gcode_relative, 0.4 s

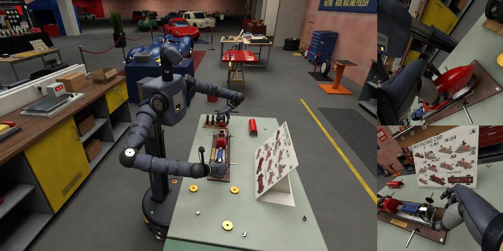R 475 -216 122, -21 79 -57, 96 27 2, 46, tips 15 5 124, 15 88 125, 6 43 74, -10 40 66, -21 39 59. L 360 188 153, 9 -33 -94, 96 27 0, 30, tips 15 -15 124, 15 -74 125, 6 -45 63, -10 -43 56, -22 -42 51. Base. Camera 728 -1092 892, -39 78 -49, 90 43 -3

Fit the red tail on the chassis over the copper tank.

T1 G91 G1 X0.0 Y0.0 Z0.0 A0.0 B0.0 C0.0 S46.0
T2 G91 G1 X-0.5 Y-1.7 Z-20.9 A0.0 B0.1 C-0.1 S14.3
